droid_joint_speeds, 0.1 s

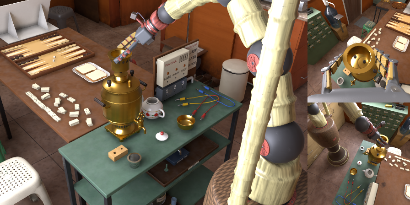R joints 5 26 17 80 59 45 84, 805 103 447, 43 57 -70, 78 -63 -2, 102. Torso joints 327. Camera -384 671 1125, 69 -43 -58, -52 -85 2

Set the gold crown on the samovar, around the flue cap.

[0.03, 0.02, 0.01, -0.02, 0.04, -0.09, 0.02, 0.31, 0.000]
